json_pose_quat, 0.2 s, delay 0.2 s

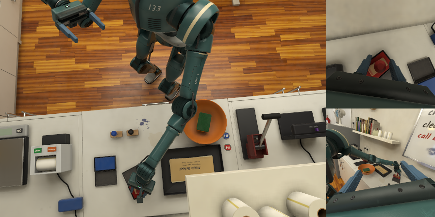R 339 -59 432, 7 100 -7, 91 -3 42, 110. L 714 441 67, 57 17 -80, 31 -95 1, 50. Camera 483 402 1080, -15 -13 -98, -64 77 0
{"right": {"position": [0.339, -0.059, 0.432], "rotation": [0.347, -0.414, -0.604, -0.587], "gripper": 0.110}, "left": {"position": [0.714, 0.441, 0.067], "rotation": [0.041, -0.938, -0.149, -0.310], "gripper": 0.050}}

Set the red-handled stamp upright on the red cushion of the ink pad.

{"left": {"position": [0.702, 0.437, 0.090], "gripper": 0.054}}
